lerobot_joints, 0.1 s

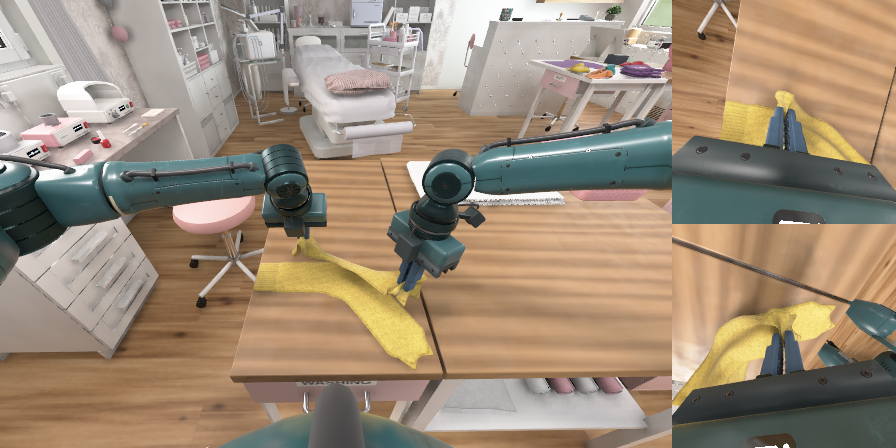R joints 110 37 -118 109 107 -66 -59, 415 -126 893, -7 12 -99, -85 -53 -1, 5. L joints 89 27 -94 97 67 -77 -107, 539 71 899, 39 -2 -92, 0 -100 2, 4. Torso joints 343. Base. Head 0 40. Camera 114 0 1281, 77 0 -64, 0 -100 0
{"right_j1.pos": 109.8, "right_j2.pos": 37.1, "right_j3.pos": -118.2, "right_j4.pos": 108.8, "right_j5.pos": 107.4, "right_j6.pos": -65.7, "right_j7.pos": -58.5, "right_grip.pos": 5, "left_j1.pos": 89.0, "left_j2.pos": 26.6, "left_j3.pos": -93.8, "left_j4.pos": 96.6, "left_j5.pos": 66.9, "left_j6.pos": -77.3, "left_j7.pos": -106.6, "left_grip.pos": 4, "t1.pos": 343.2, "forward.pos": 0.0, "left.pos": 0.0, "turn_left.pos": 0.0, "pan.pos": 0.1, "tilt.pos": 40.1}

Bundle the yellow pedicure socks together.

{"right_j1.pos": 109.1, "right_j2.pos": 37.1, "right_j3.pos": -118.8, "right_j4.pos": 110.4, "right_j5.pos": 105.9, "right_j6.pos": -64.6, "right_j7.pos": -56.9, "right_grip.pos": 0, "left_j1.pos": 88.2, "left_j2.pos": 27.7, "left_j3.pos": -94.4, "left_j4.pos": 98.8, "left_j5.pos": 65.7, "left_j6.pos": -77.0, "left_j7.pos": -105.1, "left_grip.pos": 0, "t1.pos": 343.2, "forward.pos": 0.0, "left.pos": 0.0, "turn_left.pos": 0.0, "pan.pos": 0.1, "tilt.pos": 40.1}
